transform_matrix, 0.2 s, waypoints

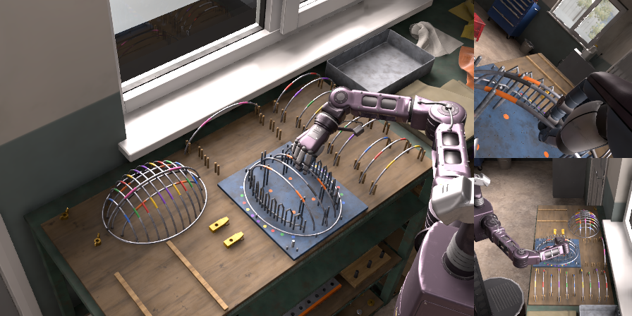R 420 -334 105, 11 35 -93, 34 87 37, 0, tips 12 35 104, 18 43 106, 3 43 105, -10 38 102, -23 40 92. Base. Camera 237 727 1269, 23 -65 -73, -93 -36 3
matrix: -0.936 0.335 0.109 0.420 0.352 0.867 0.354 -0.334 0.024 0.369 -0.929 0.105; gripper: 0.000; thumb: 0.012 0.035 0.104; index: 0.018 0.043 0.106; middle: 0.003 0.043 0.105; ring: -0.010 0.038 0.102; little: -0.023 0.040 0.092
base: 0.000 0.000 0.000

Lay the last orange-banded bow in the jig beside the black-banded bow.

thumb: 0.012 0.033 0.104; index: 0.018 0.045 0.106; middle: 0.003 0.045 0.105; ring: -0.010 0.040 0.102; little: -0.024 0.042 0.092
